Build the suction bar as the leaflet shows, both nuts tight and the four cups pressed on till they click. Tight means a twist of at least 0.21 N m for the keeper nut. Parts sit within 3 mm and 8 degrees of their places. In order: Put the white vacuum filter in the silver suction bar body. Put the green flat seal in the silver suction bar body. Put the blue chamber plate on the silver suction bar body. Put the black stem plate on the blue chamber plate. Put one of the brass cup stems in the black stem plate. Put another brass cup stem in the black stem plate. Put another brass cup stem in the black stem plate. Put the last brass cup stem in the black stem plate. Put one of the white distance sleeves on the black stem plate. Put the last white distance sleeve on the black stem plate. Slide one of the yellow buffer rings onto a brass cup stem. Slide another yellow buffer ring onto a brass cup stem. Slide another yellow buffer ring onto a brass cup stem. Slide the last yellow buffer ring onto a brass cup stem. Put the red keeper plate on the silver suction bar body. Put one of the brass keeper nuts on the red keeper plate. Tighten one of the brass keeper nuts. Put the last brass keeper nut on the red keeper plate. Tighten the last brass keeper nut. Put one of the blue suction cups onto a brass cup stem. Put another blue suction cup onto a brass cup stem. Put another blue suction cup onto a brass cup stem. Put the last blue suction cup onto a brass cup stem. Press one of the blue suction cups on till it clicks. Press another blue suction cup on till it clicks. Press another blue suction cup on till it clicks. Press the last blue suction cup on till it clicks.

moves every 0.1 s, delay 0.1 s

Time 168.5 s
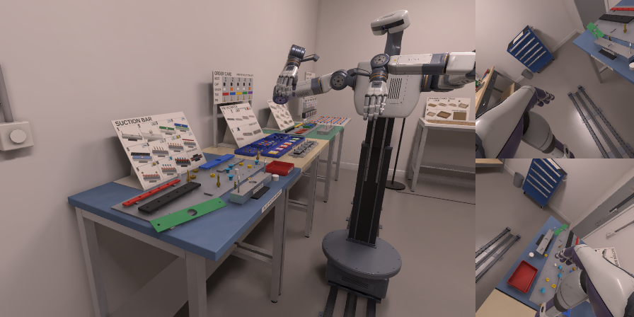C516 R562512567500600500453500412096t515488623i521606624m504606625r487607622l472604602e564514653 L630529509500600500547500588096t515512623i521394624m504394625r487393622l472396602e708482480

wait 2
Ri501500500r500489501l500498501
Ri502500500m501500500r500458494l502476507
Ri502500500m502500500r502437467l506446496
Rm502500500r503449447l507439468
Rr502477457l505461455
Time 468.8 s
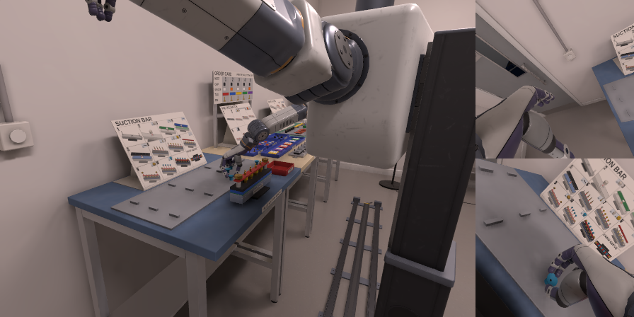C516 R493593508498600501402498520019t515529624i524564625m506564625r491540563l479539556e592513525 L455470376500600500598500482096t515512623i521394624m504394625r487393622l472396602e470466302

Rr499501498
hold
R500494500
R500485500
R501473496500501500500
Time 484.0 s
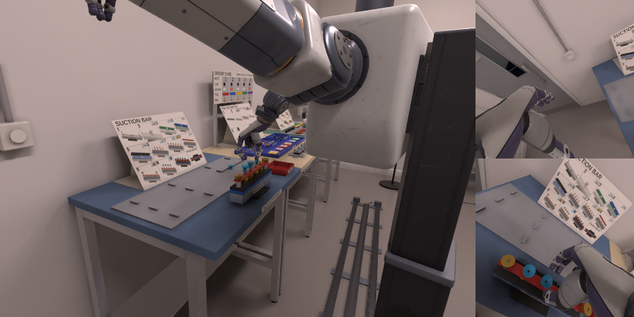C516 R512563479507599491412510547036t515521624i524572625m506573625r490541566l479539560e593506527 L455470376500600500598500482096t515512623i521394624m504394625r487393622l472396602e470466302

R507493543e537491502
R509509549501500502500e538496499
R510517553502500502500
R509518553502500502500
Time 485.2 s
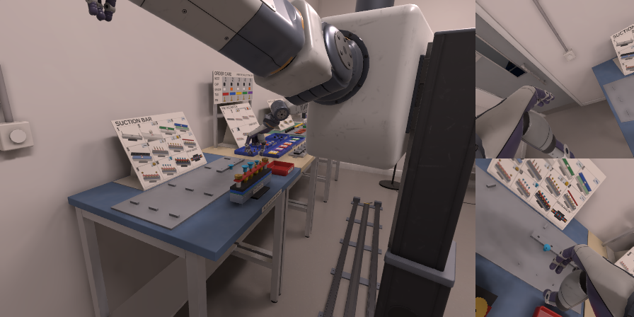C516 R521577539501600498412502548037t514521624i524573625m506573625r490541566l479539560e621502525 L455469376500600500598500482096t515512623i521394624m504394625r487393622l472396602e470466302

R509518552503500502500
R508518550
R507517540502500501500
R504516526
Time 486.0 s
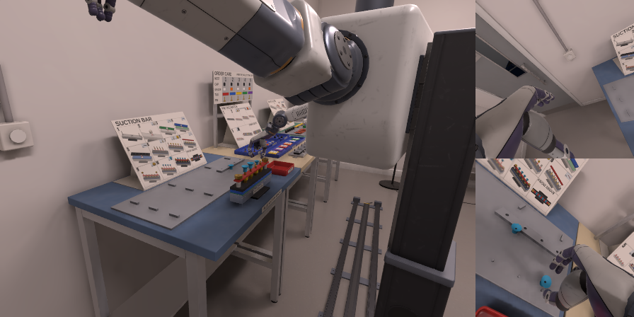C516 R524587565498600501412498547037t514521624i524573625m506573625r490541566l479539560e617506526 L455470376500600500598500482096t515512623i521394624m504394625r487393622l472396602e470466302

hold
R500506499
R500512499
R500515500e493504501
R500512501e494502501
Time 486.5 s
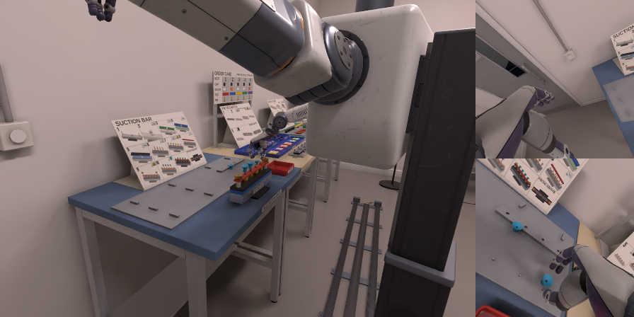C516 R524590564498600501412498547037t514521624i524573625m506573625r490541566l479539560e616507525 L455470376500600500598500482096t515512623i521394624m504394625r487393622l472396602e470466302

R500507500
hold
R500500500
Rt500505500i500496500m500495500
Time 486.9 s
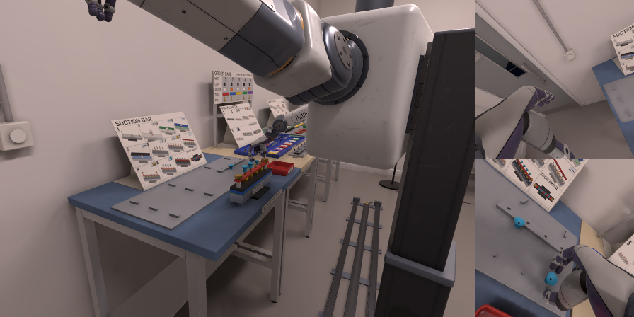C516 R524593564498600501412498547037t514521624i524573625m506573625r490541566l479539560e615508526 L455470376500600500598500482096t515512623i521394624m504394625r487393622l472396602e470466302

hold
Rt500505500i500496500m500495500
Rt500505500i500496500m500495500
Ri500496500m500495500
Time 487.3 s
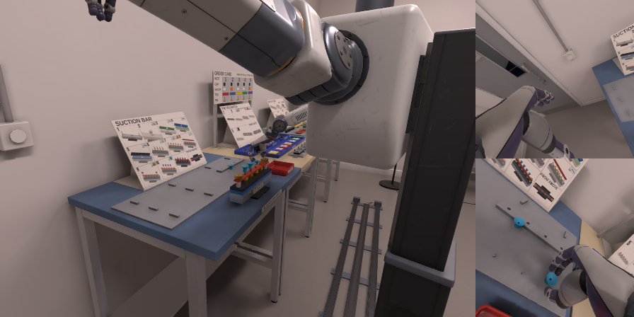C516 R524593564498600501412498547027t515526624i524569625m506568625r490541566l479539560e615508526 L455470376500600500598500482096t515512623i521394624m504394625r487393622l472396602e470466302

Rt500504500i500496500m500495500
Rt500504500i500496500m500495500
Rt500499500i500496500m500499500
Rt500503499i500499500m500498499
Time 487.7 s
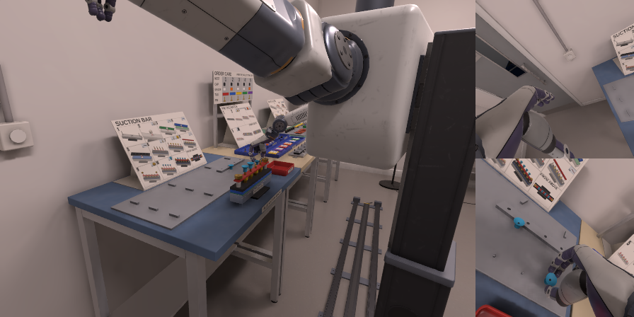C516 R524593564498600501412497547020t515528625i524564625m506563626r490541566l479539560e615508526 L455469376500600500598500482096t515512623i521394624m504394625r487393622l472396602e470466302

Rt501506499r500500498l500500498
Rt501507499m500497499r500500497
Ri500498499l500500497
Rr500500497
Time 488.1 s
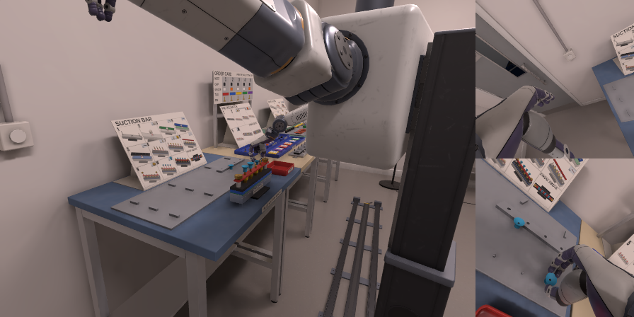C516 R524593564498600501412498547019t515530625i524565626m506563626r490541564l479539558e615508526 L455469376500600500598500482096t515512623i521394624m504394625r487393622l472396602e470466302

Rt500504499l500501498
hold
hold
R499489496
R499479490
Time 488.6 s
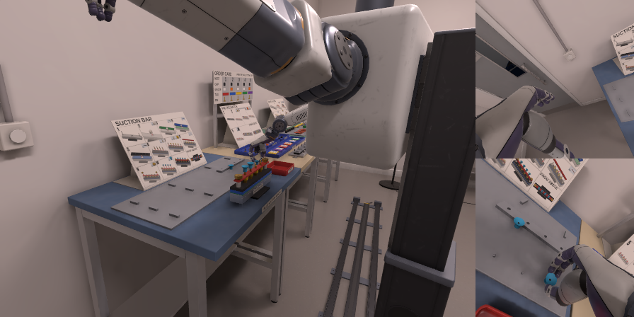C516 R524593564498600501412498547018t515530625i524564625m506562626r490541561l478540556e615508526 L455470376500600500598500482096t515512623i521394624m504394625r487393622l472396602e470466302

R497473474
R496476457
R495477448
R495478446
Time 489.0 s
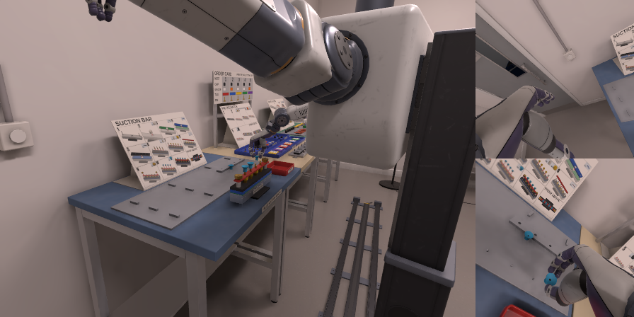C516 R523583552498600501412497548018t515530625i524564625m506562626r490541561l478540556e620505525 L455469376500600500598500482096t515512623i521394624m504394625r487393622l472396602e470466302

R495479446
R494478446
R494478446e499495501
R495478447
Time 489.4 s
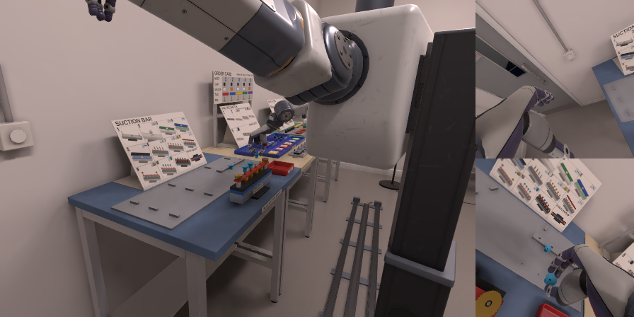C516 R522574531497600502412497548018t515530625i524564625m506562626r490541561l478540556e625504524 L455470376500600500598500482096t515512623i521394624m504394625r487393622l472396602e470466302

R494478446
R494478447
R494478446
R495479446499500499500
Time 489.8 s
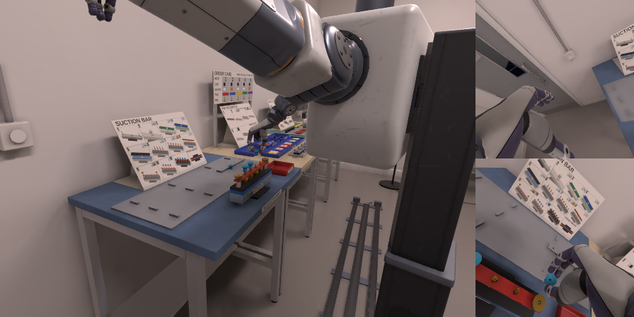C516 R520565509497600501412497548018t515530625i524564625m506562626r490541561l478540556e621503525 L455470376500600500598500482096t515512623i521394624m504394625r487393622l472396602e470466302

R495485448e469501506
R495494453
R497509468
R499520485
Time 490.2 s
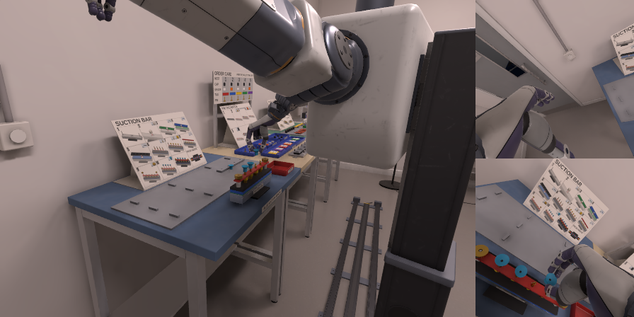C516 R519560489498600501412498548018t515530625i524564625m506562626r490541561l478540556e610504527 L455469376500600500598500482096t515512623i521394624m504394625r487393622l472396602e470466302

R500518497
hold
hold
hold
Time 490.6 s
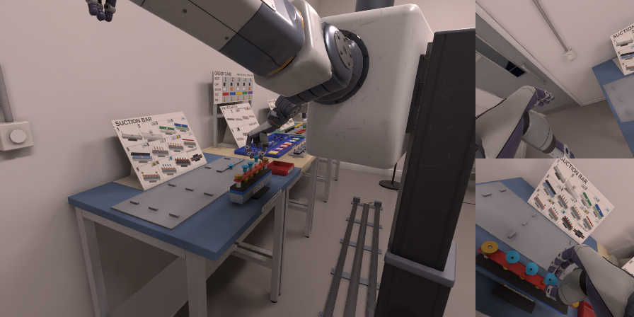C516 R519566487498600500412498548019t515529625i524564625m506562626r490541561l478540556e607508527 L455469376500600500598500482096t515512623i521394624m504394625r487393622l472396602e470466302

hold
R500500500
Rt499505499i499499500r500501499l500500499
R499501502498499499500
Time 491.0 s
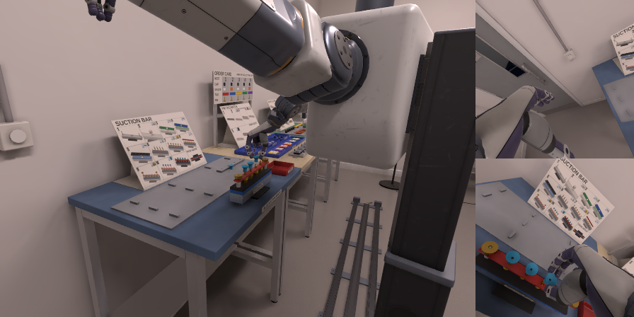C516 R518565487498600501412498548019t515529625i524564625m506563626r490541561l478540556e607508527 L455470376500600500598500482096t515512623i521394624m504394625r487393622l472396602e470466302

R498501503497499498500
R497501503
hold
R500500500
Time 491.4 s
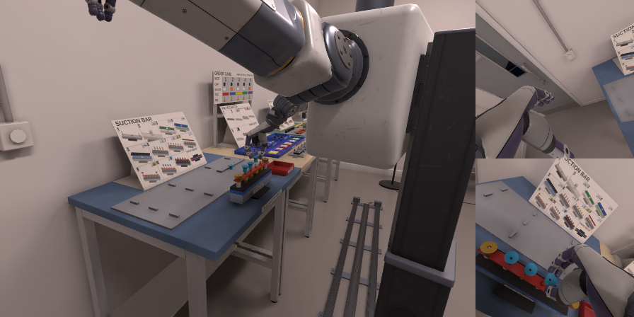C516 R518566488500600498412501547020t515529625i524565625m506563626r490542560l478540555e607507527 L455470376500600500598500482096t515512623i521394624m504394625r487393622l472396602e470466302

hold
hold
hold
R500501500
R500503500499501501500
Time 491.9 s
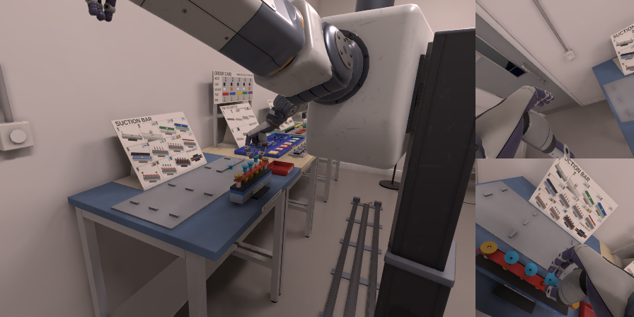C516 R518566488500600498412501547020t515529625i524565625m506563626r490542560l478540555e607507527 L455469376500600500598500482096t515512623i521394624m504394625r487393622l472396602e470466302

R500504500
R501505500
R500505500
R500506500
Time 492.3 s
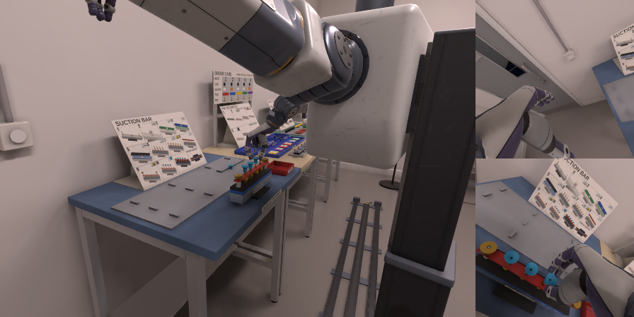C516 R518567488499600497412501548020t515529625i524565625m506563626r490542560l478540555e608508526 L455469376500600500598500482096t515512623i521394624m504394625r487393622l472396602e470466302

hold
hold
hold
Rt499504499m500498499
Rt500501500i500499500m500499500
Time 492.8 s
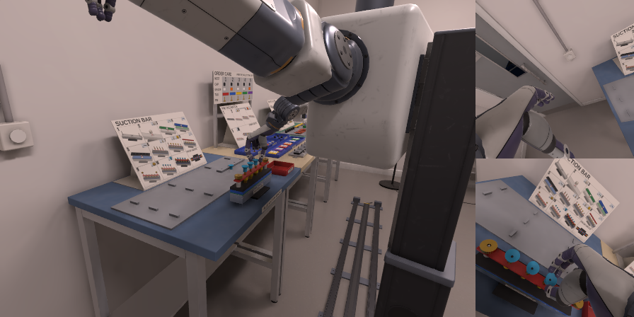C516 R518569488499600497412501548020t515529625i524565625m506563626r490542560l478540555e608509526 L455470376500600500598500482096t515512623i521394624m504394625r487393622l472396602e470466302

Rt500499500i500501500m500501500
Rt500497500i500503500m500503500
Rt500495500i500506500m500505500
Rt500493500i500508500m500509500r500500502l500500502
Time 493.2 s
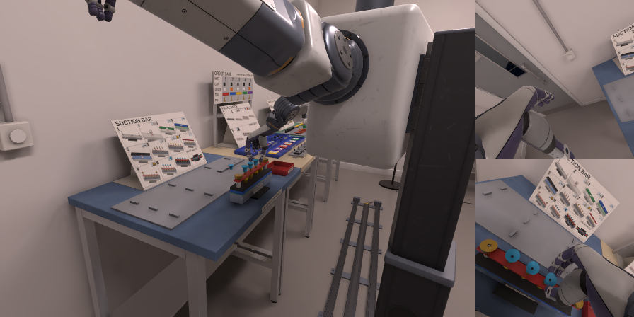C516 R518569488499600497412501548023t515527625i524566625m506564626r490542560l478540555e608509526 L455470376500600500598500482096t515512623i521394624m504394625r487393622l472396602e470466302

Rt500495500i500504500m500506500r500498503l501499503
Rr500498503
Rt501500500r500499503l501499502
Rl500500502
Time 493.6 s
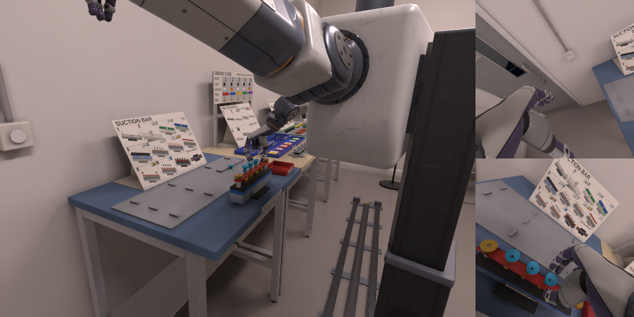C516 R518569488499600497412501548036t514521625i524572625m506572626r490540564l479539558e608509526 L455470376500600500598500482096t515512623i521394624m504394625r487393622l472396602e470466302

hold
Rm500500499r500500501
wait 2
R500489500
R499479502t500499499i500501500m500501500
R493479515e502485502
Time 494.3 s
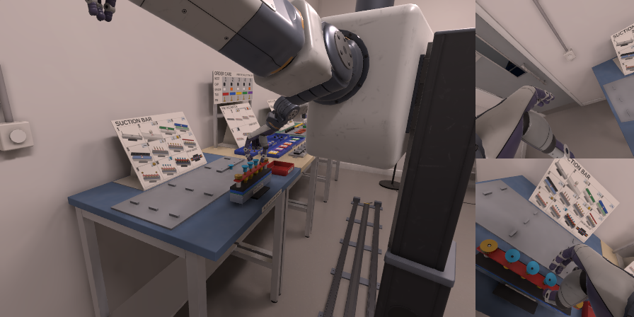C516 R518568488499600497412501548035t515522625i524572625m506572625r490540566l479539559e608508526 L455470376500600500598500482096t515512623i521394624m504394625r487393622l472396602e470466302

R487489530501500500500t500499500
R482504541i500501500
R481516545501500500500
R480522547
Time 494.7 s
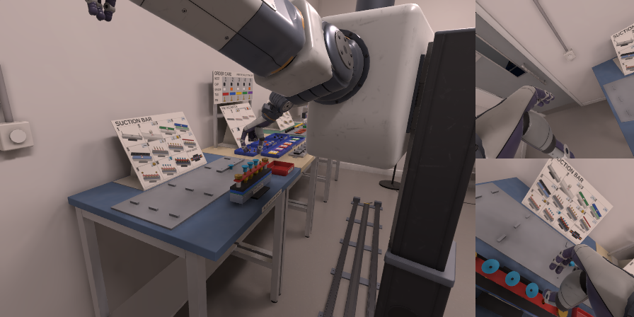C516 R513563497499600498412500548037t515521624i524573625m506573625r490540566l479539559e609504527 L455469375500600500598500482096t515512623i521394624m504394625r487393622l472396602e470466302

R481522546501500501500
R481522545e489504500
R480523546502500501500e488502501
R480522546
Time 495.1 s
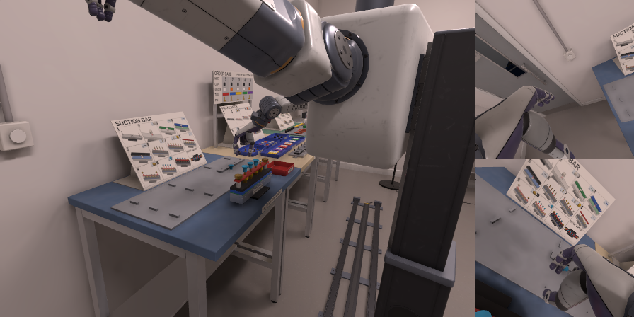C516 R505572516499600498412500548037t515521625i524573625m506573625r490540566l479539559e606506527 L455470376500600500598500482096t515512623i521394624m504394625r487393622l472396602e470466302

R480523546
R481523546501500501500
R481521543
R485520534
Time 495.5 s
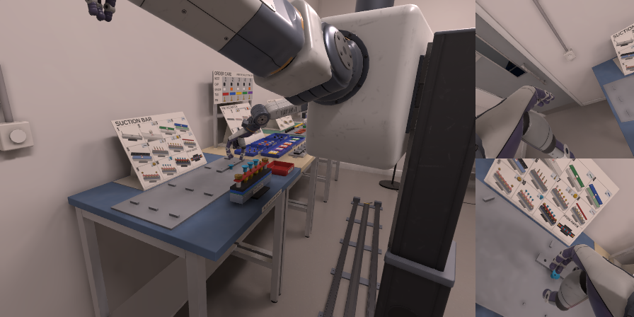C516 R497581534499600500412499547037t515521625i524573625m506573625r490540566l479539559e599509527 L455470376500600500598500482096t515512623i521394624m504394625r487393622l472396602e470466302

R490518522
R495512511501500500500
hold
hold
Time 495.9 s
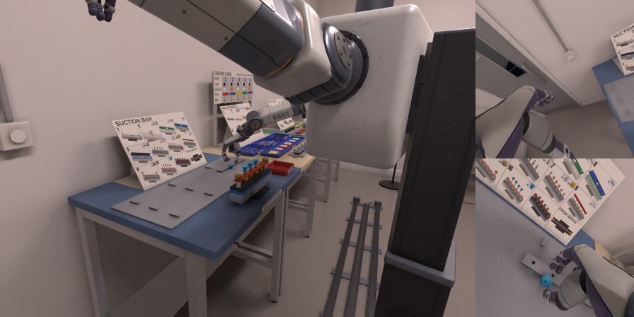C516 R492588545498600500412499547037t515521625i524573625m506573625r490540566l479539559e592512525 L455470376500600500598500482096t515512623i521394624m504394625r487393622l472396602e470466302

R501500499
hold
R500503500
R500508500
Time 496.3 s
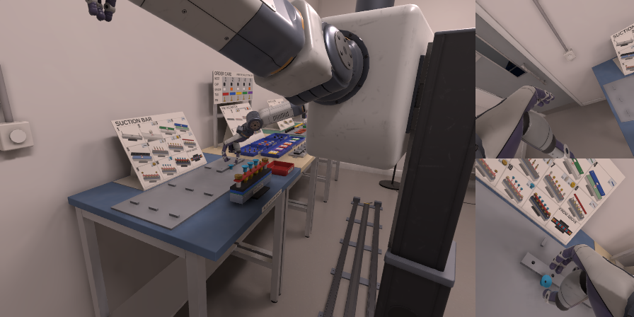C516 R492588545498600501412498547037t515521625i524573625m506573625r490540566l479539559e592512525 L455469376500600500598500482096t515512623i521394624m504394625r487393622l472396602e470466302

R500513499
R500514499501500501500
R500510500
R500505501500500500500
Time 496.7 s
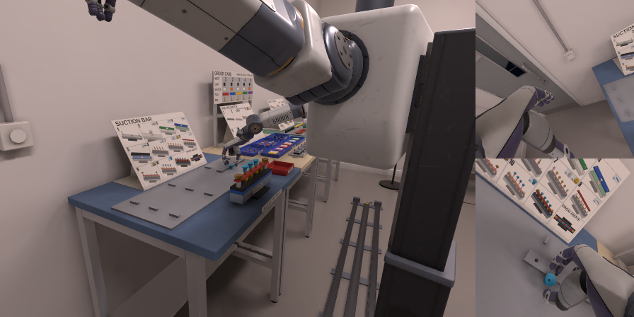C516 R492592544498600501412498547037t515521625i524573625m506573625r490540566l479539559e592514525 L455470376500600500598500482096t515512623i521394624m504394625r487393622l472396602e470466302

hold
R500500500
Rt500506500i500495500m500496500
hold
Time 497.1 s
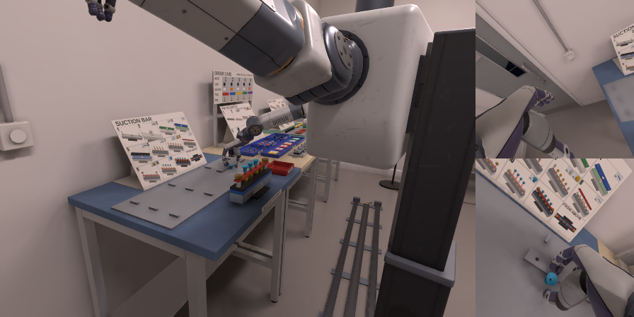C516 R492593545498600501412498547037t515521625i524573625m506573625r490540566l479539559e591515525 L455470376500600500598500482096t515512623i521394624m504394625r487393622l472396602e470466302

Ri500495500m500496500
Rt500505500i500495500m500496500
Rt500505500i500495500m500496500
Ri500495500m500496500
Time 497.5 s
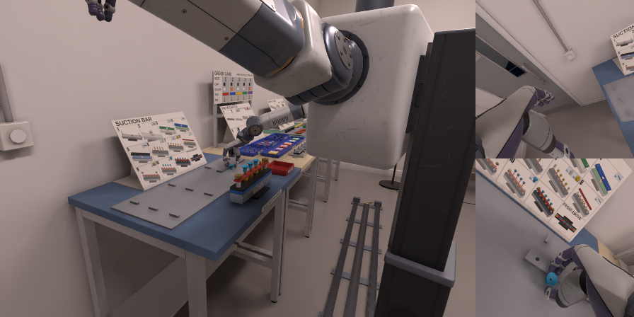C516 R492593545498600501412498547026t515527625i524567625m506568625r490540566l479539559e591515525 L455470376500600500598500482096t515512623i521394624m504394625r487393622l472396602e470466302

Rt500499500i500499500m500496500
Rt500503499i500498499m500499500
Rt500506498r500501498l500500498
Rr500500497
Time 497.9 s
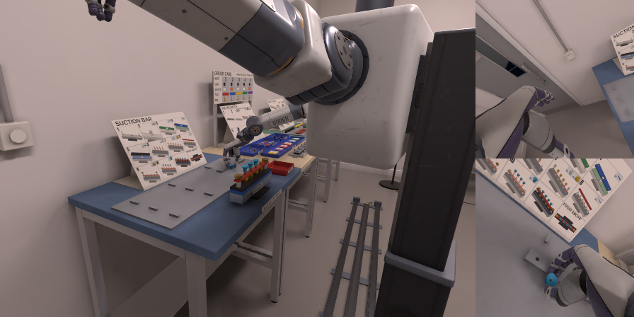C516 R492593545498600501412498547021t515528625i524564625m506565625r490540566l479539559e591515525 L455470376500600500598500482096t515512623i521394624m504394625r487393622l472396602e470466302

Ri499497500m500499499l501500497
Rm500498499r500500497
Rt501503500l500501498
hold
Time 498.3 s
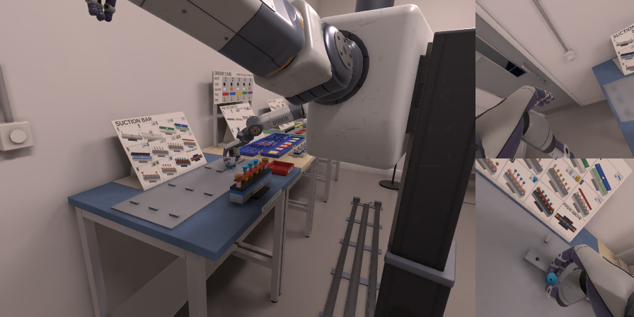C516 R492593545498600501412498547020t515530624i524565626m506566625r490540562l479539556e591515525 L455470376500600500598500482096t515512623i521394624m504394625r487393622l472396602e470466302

hold
R502489497e505493502
R505478492e510487504
R513473480e519484505
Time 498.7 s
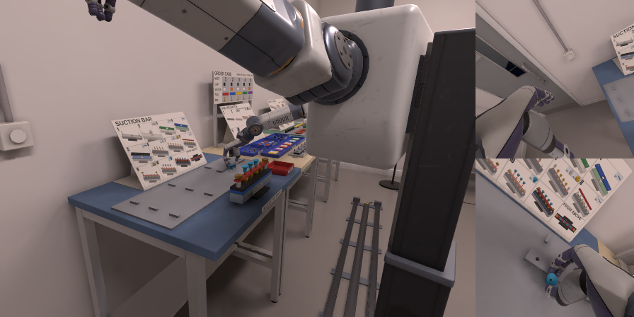C516 R492592544498600501412498547020t515530625i523564626m506565625r490540561l478540555e592514525 L455470376500600500598500482096t515512623i521394624m504394625r487393622l472396602e470466302

R521476466e529490503
R527476458e532491502
R528476456e531490501
R528476456
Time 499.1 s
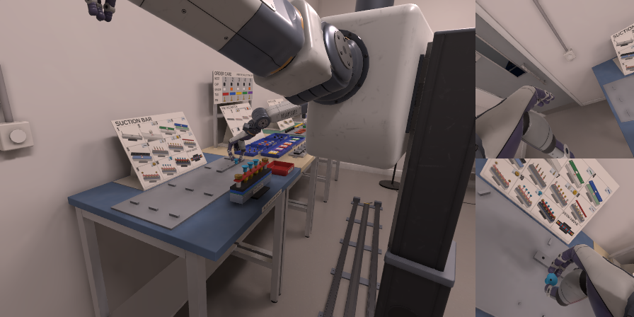C516 R500582533498600501412497547019t515530625i523564626m506565625r490540561l478540555e602509526 L455470376500600500598500482096t515512623i521394624m504394625r487393622l472396602e470466302

R528477456
R528477456t500505499i500497499m500498500r499501499
R528477456499500499500
R527477457
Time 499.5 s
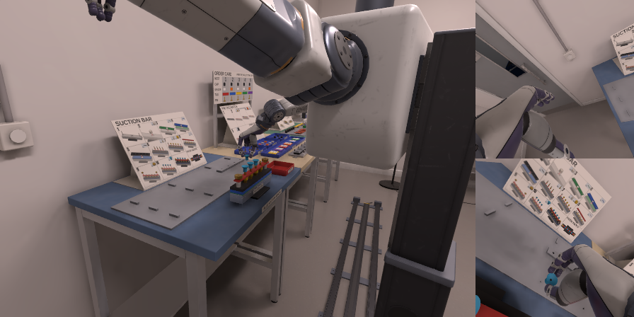C516 R512572515497600502412497547019t515530625i523564626m506565625r490541561l478540555e613506526 L455470376500600500598500482096t515512623i521394624m504394625r487393622l472396602e470466302

R526479459
R520490468e508496499
R513501479
R506505490
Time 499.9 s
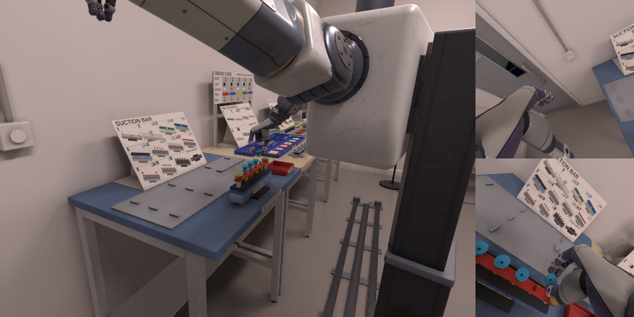C516 R522564500497600501412497548019t515530625i524564625m506565625r490541560l478540555e619504525 L455469376500600500598500482096t515512623i521394624m504394625r487393622l472396602e470466302

R502503496
hold
hold
R499502500501500499500
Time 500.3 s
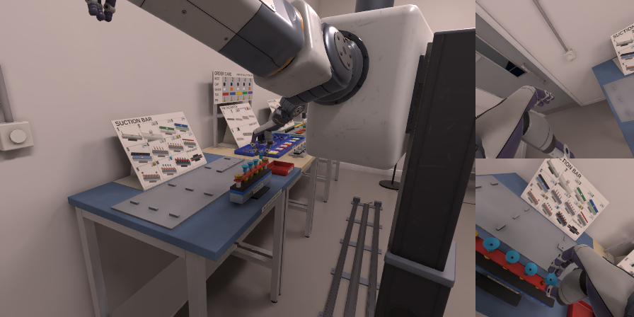C516 R524565497498600501412498547020t515530625i524564626m506565626r490541560l478540555e619505525 L455470376500600500598500482096t515512623i521394624m504394625r487393622l472396602e470466302

R498505500503500498500
R498507500
R499506500501500499500
R500506501
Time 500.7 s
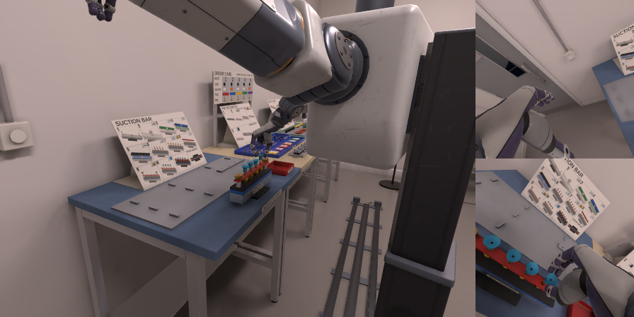C516 R523567497500600503412498547020t515530625i524564626m506565626r490541560l478540555e617506526 L455470376500600500598500482096t515512623i521394624m504394625r487393622l472396602e470466302

R500505500
R500503500
R500501500
hold
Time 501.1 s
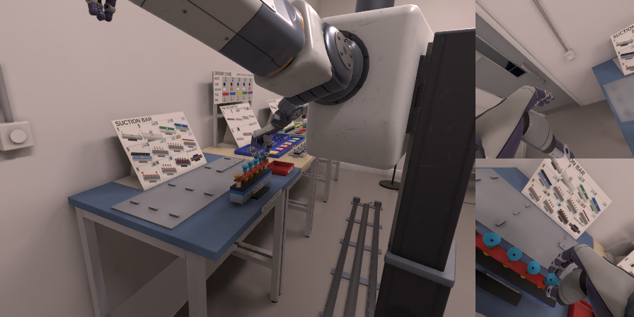C516 R523569497500600504412499547020t515530625i524564626m506565626r490541560l478540555e616507526 L455469376500600500598500482096t515512623i521394624m504394625r487393622l472396602e470466302

hold
hold
Rt501503499i500498499m500499499
Rt501500500i500499500m500499500
Rt500498500i500502500m500502500
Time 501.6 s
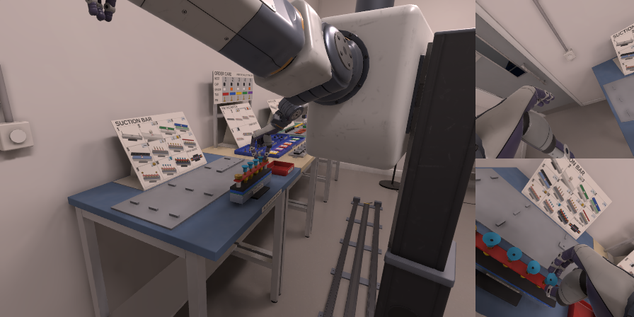C516 R523569497500600504412498547021t515529625i524564625m506565625r490541560l478540555e617507526 L455469376500600500598500482096t515512623i521394624m504394625r487393622l472396602e470466302

Rt500496500i500505500m500505500
Rt500492500i500508500m500509500r500500501l500500501
Rm500505500r500499503l500500502
Rt500496500i500503500r500499504
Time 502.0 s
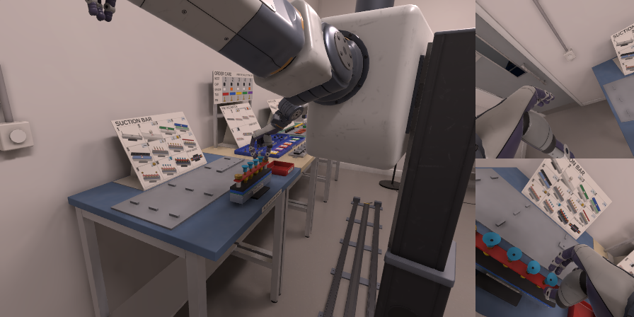C516 R523569497500600504412498547033t515523625i524571626m506572626r490541561l478540556e617507526 L455470376500600500598500482096t515512623i521394624m504394625r487393622l472396602e470466302

Rl500500502
Rt500501500r500500502
Rr500500502
Rl501500501
hold
Rl501499501
R500499500
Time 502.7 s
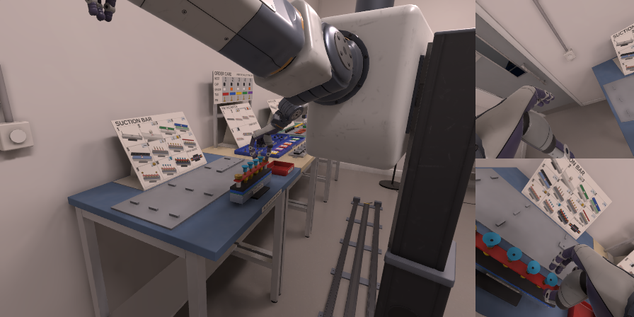C516 R523569497500600504412498547035t515522625i524572625m506572626r490540566l479540559e617507526 L455470376500600500598500482096t515512623i521394624m504394625r487393622l472396602e470466302

R500494500
R500488500
R500487501498500500500
R500490502496500500500
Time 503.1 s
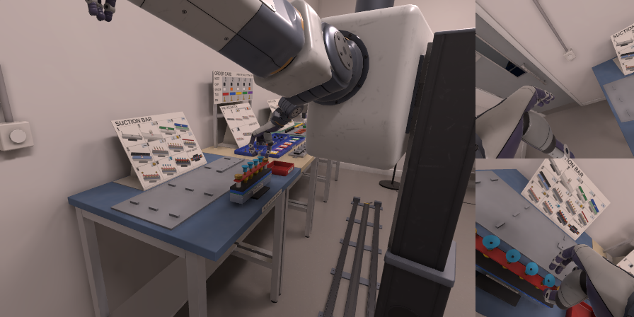C516 R523566497500600503412499547035t515522625i524572625m506572626r490540566l479539559e617506526 L455470376500600500598500482096t515512623i521394624m504394625r487393622l472396602e470466302

R500494502
hold
hold
Rt500507500i499493500m500493500
Rt500513500i499487500m500487500
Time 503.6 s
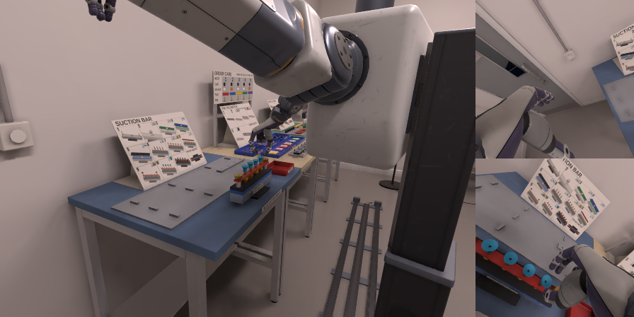C516 R523564498500600500412500547035t515522625i524572625m506572626r490540566l479539559e618504526 L455469376500600500598500482096t515512623i521394624m504394625r487393622l472396602e470466302

Rt500513500i500487500m500487500
Rt500503499i500498499m500498499
Rt500506498i500497499m500497499r500501498l500500499
Rt500502499r500501500l500499500
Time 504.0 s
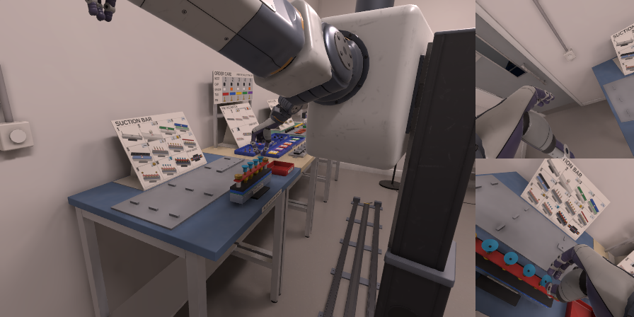C516 R523564497500600500412500547011t515534625i524560625m506560626r490540566l479539559e618504526 L455470376500600500598500482096t515512623i521394624m504394625r487393622l472396602e470466302

Rt500505499i500495500m500495499r500500498l500500499
Ri500497500r500500497l500500498
Rl501501497
Rr500501497
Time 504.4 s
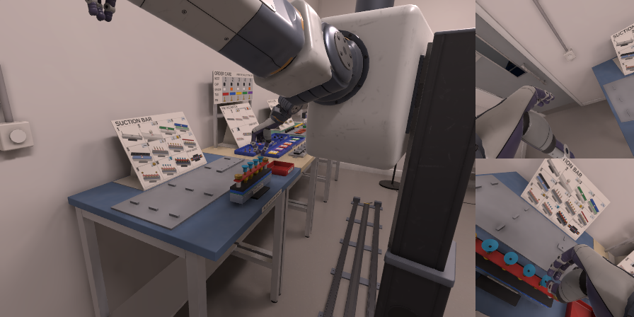C516 R523564497500600500412500547004t515538623i524557625m506557624r490540564l478539558e618504526 L455470376500600500598500482096t515512623i521394624m504394625r487393622l472396602e470466302

Rt500498501m500501501r500500503l500500503
Rt500501500i500499500m500500501r500500502l500500502
Rt500501500m500499500r500500501l501500500
Rt500501500i499500500m500499500r500500501l500500501
